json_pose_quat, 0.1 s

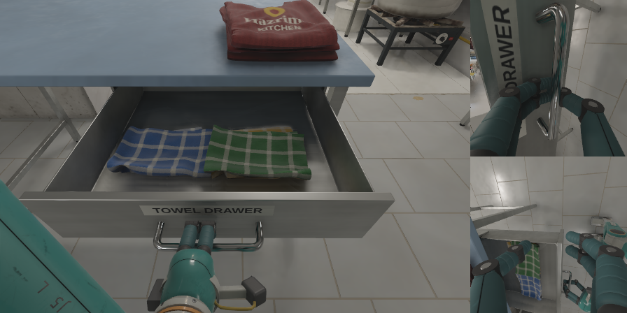R 385 -300 897, 21 4 -98, -98 -1 -21, 50, tips 0 -34 146, 12 33 147, -12 33 147. L 355 50 694, 84 0 -54, -54 1 -84, 0, tips 0 7 143, 12 1 142, -12 0 142. Base. Head 0 46. Camera 188 0 1047, 70 0 -72, 0 -100 0
{"right": {"position": [0.385, -0.300, 0.897], "rotation": [0.089, -0.708, 0.698, -0.063], "gripper": 0.050, "thumb": [0.000, -0.034, 0.146], "index": [0.012, 0.033, 0.147], "middle": [-0.012, 0.033, 0.147]}, "left": {"position": [0.355, 0.050, 0.694], "rotation": [0.339, -0.618, 0.623, -0.339], "gripper": 0.000, "thumb": [0.000, 0.007, 0.143], "index": [0.012, 0.001, 0.142], "middle": [-0.012, 0.000, 0.142]}, "base": [0.000, 0.000, 0.000], "head": [0.000, 0.801]}

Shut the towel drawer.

{"right": {"position": [0.385, -0.300, 0.896], "rotation": [0.088, -0.708, 0.698, -0.062]}, "left": {"position": [0.383, 0.049, 0.699], "rotation": [0.341, -0.618, 0.621, -0.342], "thumb": [0.000, -0.014, 0.132], "index": [0.012, 0.008, 0.138], "middle": [-0.012, 0.007, 0.138]}}
